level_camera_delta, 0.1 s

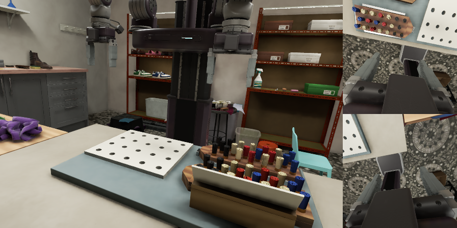R -261 22 779, 0 100 0, -91 0 42, 94. L 161 43 560, 0 100 -1, -91 1 41, 94. Base. Camera 270, 2 25 97, 100 -6 0

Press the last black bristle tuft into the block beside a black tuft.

done
